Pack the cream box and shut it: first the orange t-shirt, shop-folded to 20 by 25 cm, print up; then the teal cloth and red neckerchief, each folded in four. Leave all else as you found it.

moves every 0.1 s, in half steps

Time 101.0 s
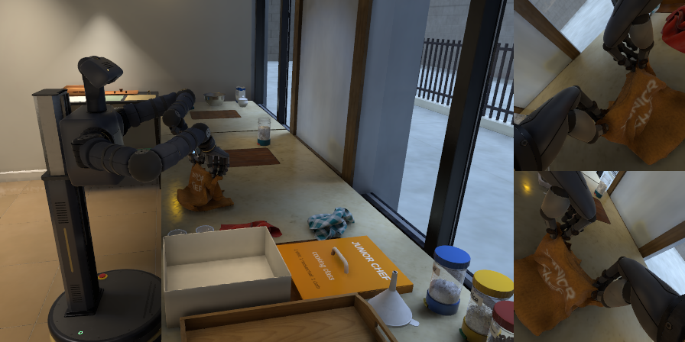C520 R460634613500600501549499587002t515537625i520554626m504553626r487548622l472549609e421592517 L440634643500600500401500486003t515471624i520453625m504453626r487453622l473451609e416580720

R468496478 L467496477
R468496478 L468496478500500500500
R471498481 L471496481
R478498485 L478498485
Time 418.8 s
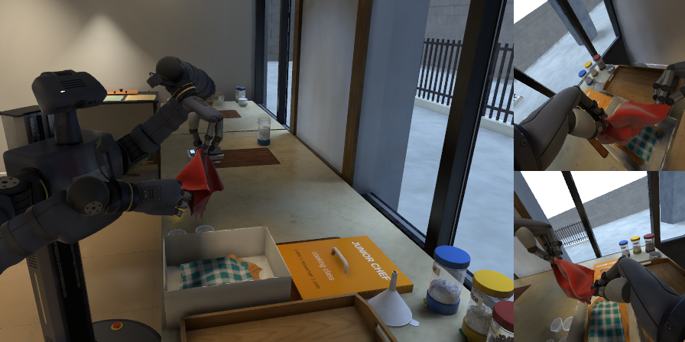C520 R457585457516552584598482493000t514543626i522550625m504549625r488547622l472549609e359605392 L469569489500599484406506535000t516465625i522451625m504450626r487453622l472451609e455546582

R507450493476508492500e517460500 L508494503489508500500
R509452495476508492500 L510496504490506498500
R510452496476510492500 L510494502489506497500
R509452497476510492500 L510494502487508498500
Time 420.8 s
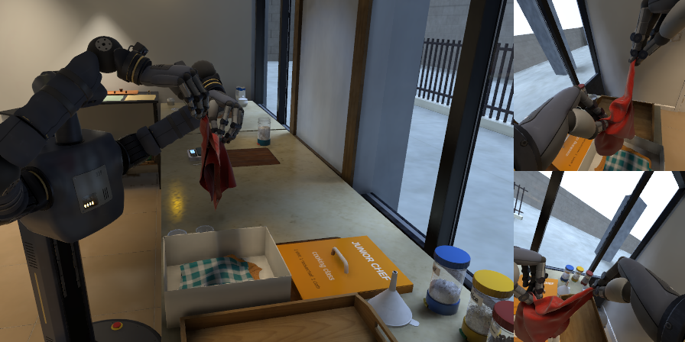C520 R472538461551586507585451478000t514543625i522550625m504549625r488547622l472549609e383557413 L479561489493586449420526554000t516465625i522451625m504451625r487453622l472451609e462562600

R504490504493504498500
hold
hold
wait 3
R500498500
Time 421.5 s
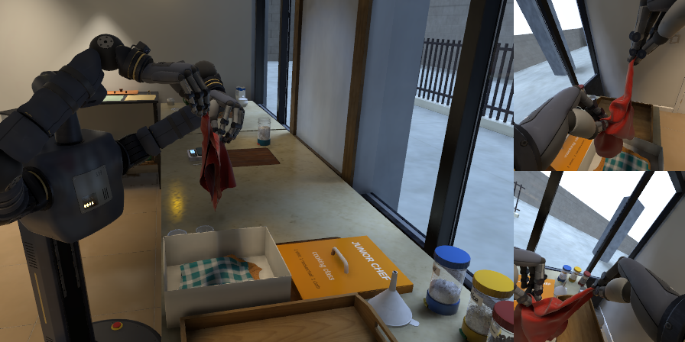C520 R472537461552585504584450478000t514543625i522550625m504549625r488547622l472549609e384556415 L479561489492585448420526554000t516465625i522451625m504451625r487453622l472451609e462562600

L499502499
L497506491
L496514484499500501500
L496520479496500504500
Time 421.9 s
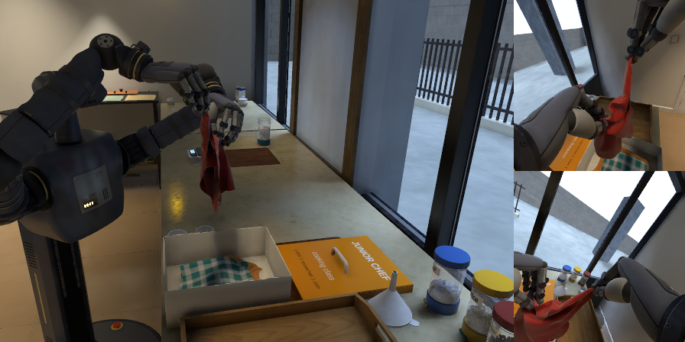C520 R472537461552585504584450478000t514543625i522550625m504549625r488547622l472549609e384556415 L479563487492585448420526554000t516465625i522451625m504451625r487453622l472451609e463563599

L498524480496498504500t501484495i498508497m500504498r500499500l500499500e504506496
L499526487496498507500t500490497i499502499m500499499r500495500l499495500e503506500
L500524497494498508500t500497499i499494501m500494500r500490500l499490501
L505524511493496510500t500507500i500484500m501487500r500479502l500485500
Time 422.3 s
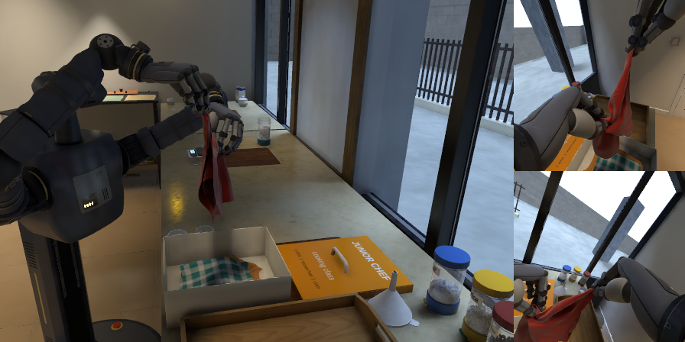C520 R472537461552585504584450478000t514543625i522550625m504549625r488547622l472549609e384556415 L478568484488582444418524552001t515465625i521450626m504447625r487446622l471444610e464565599

L509520521490494510500t500501500i500488501m500492500r500492500l501493500
L511514529491492508500t500510500i500484499m500487500r500489499l501489499
L511508531494492508500t500501500i500496499m500497500r500500498l501496500
L512506533494490508500t500509500i500491499m500490500r500491499l500491500
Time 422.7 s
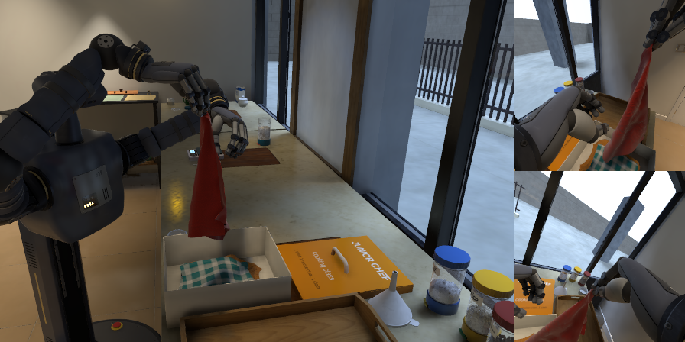C520 R472537462552585504584450478000t514543625i522550625m504549625r488547622l472549609e384556415 L481571490486578439414521546021t515471625i521435625m504435625r487435621l472434609e464569605

L510506534494490508500t500508500i500493500m500492500r500492500l500491500
L512506536493492507500
L510506534494492508500m500497500
L510508534494490508500
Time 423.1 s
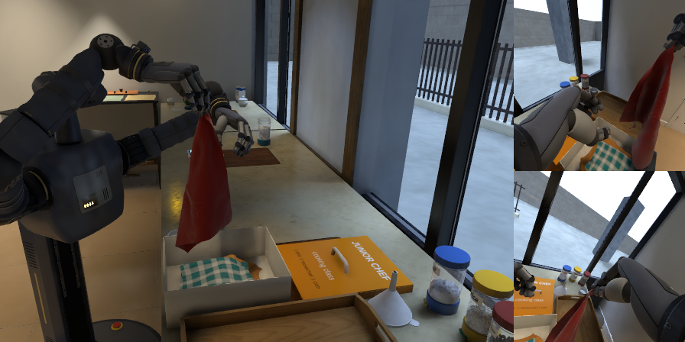C520 R472537462552585504584450478000t514543625i522550625m504549625r488547622l472549609e384556415 L483572497486574434409518538036t515478624i521428626m504427625r487427621l472425609e462573612

L509508533494488508500e485510534
L508512531493488507500
L506514530494490506500
L506518530496490507500
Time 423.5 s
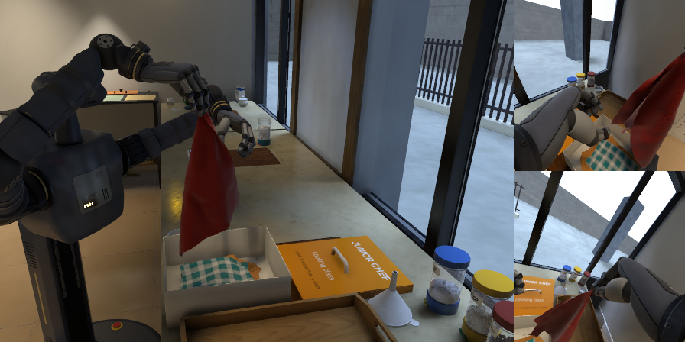C520 R472537461552585504584450478000t514543625i522550625m504549625r488547622l472549609e384556415 L485574504489570429406515530036t515479624i521428626m504427625r487427621l472425609e459576619

L508520528494488508500
L508522528493488507500
L506522527494490506500
L505520526496490507500
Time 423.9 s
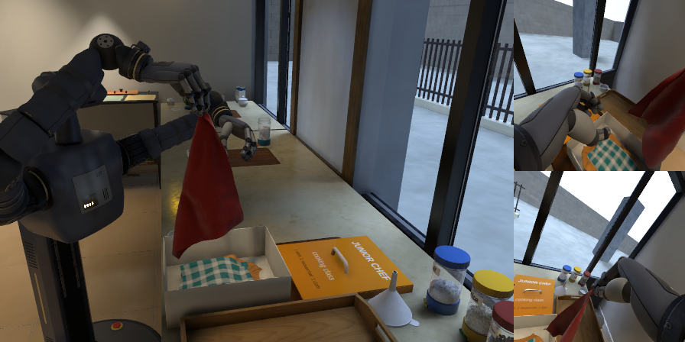C520 R472537461552585504584450478000t514543625i522550625m504549625r488547622l472549609e384556415 L486578509491566426403512522036t515479624i521428626m504427625r487427621l472425609e456580625

L504520521497490506500
L502516514497494503500
L501510510499496501500
hold
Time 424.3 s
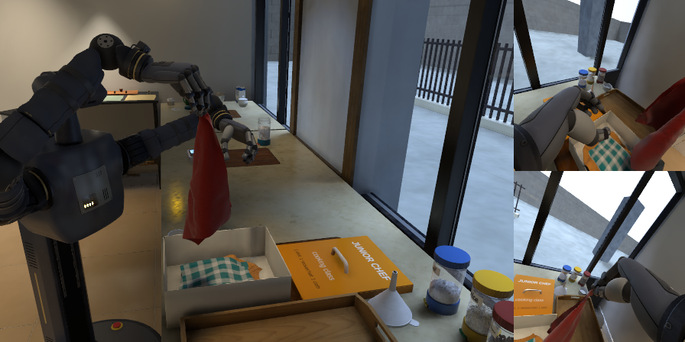C520 R472537461552585504584450478000t514543625i522550625m504549625r488547622l472549609e384556415 L487582513493564424402509517036t515479624i521428626m504427625r487427621l472425609e454583628

hold
L500500500
hold
hold
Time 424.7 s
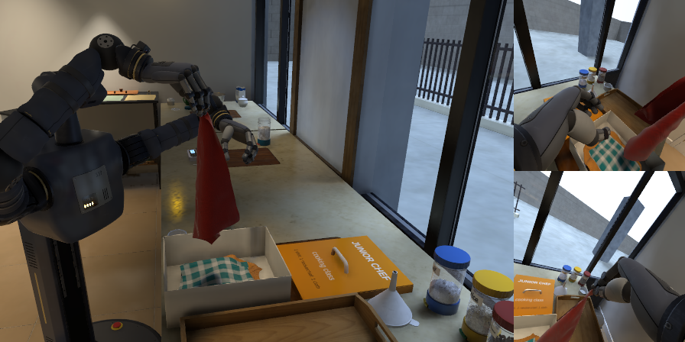C520 R472537461552585504584450478000t514543625i522550625m504549625r488547622l472549609e384556415 L487582513493565424402509517036t515479624i521428626m504427625r487427621l472425609e454583628

hold
hold
hold
hold
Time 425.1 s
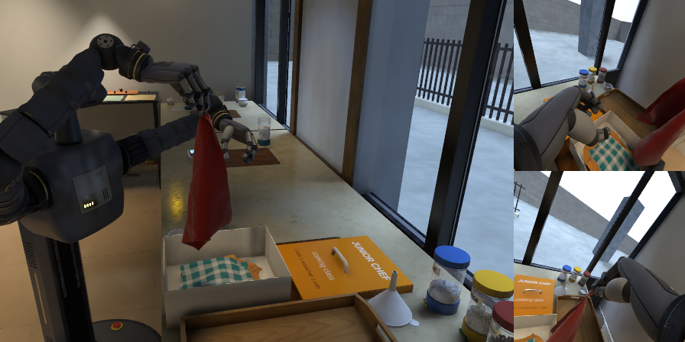C520 R472537461552585504584450478000t514543625i522550625m504549625r488547622l472549609e384556415 L487582513493565424402509517036t515479624i521428626m504427625r487427621l472425609e454583628

hold
hold
hold
hold
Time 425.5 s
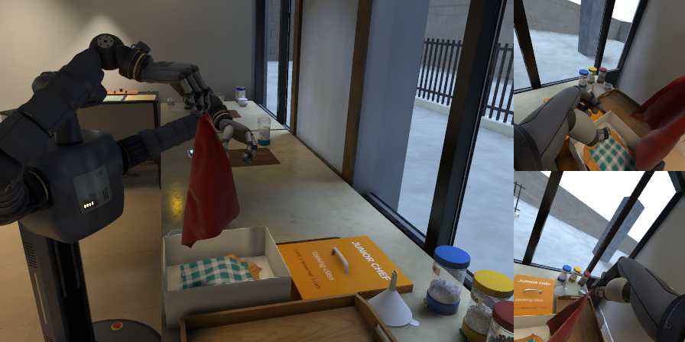C520 R472537461552585504584450478000t514543625i522550625m504549625r488547622l472549609e384556415 L487582513493565424402509517036t515479624i521428626m504427625r487427621l472425609e454583628

hold
hold
hold
hold
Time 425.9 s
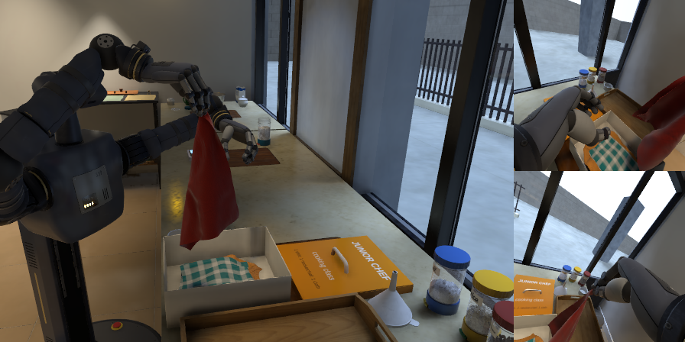C520 R472537461552585504584450478000t514543625i522550625m504549625r488547622l472549609e384556415 L487582513493565424402509517036t515479624i521428626m504427625r487427621l472425609e454583628

hold
hold
hold
hold
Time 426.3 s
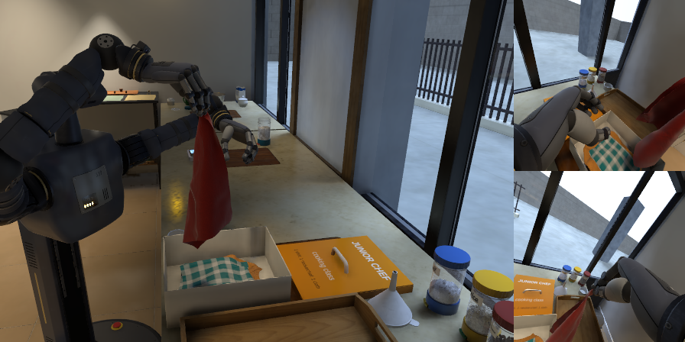C520 R472537461552585504584450478000t514543625i522550625m504549625r488547622l472549609e384556415 L487582513493565424402509517036t515479624i521428626m504427625r487427621l472425609e454583628

hold
hold
hold
hold
